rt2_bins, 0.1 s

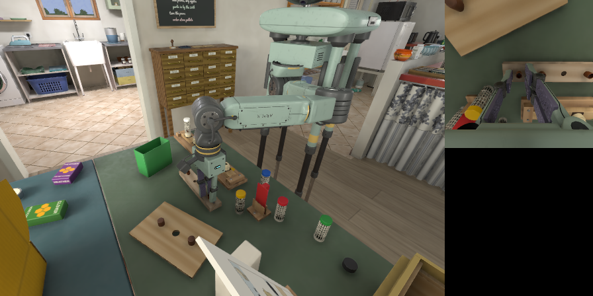R 781 109 37, 0 0 -100, -19 -98 0, 23. Camera 1077 440 472, -61 -58 -53, -70 72 1

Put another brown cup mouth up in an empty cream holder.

0 128 128 128 128 128 128 239
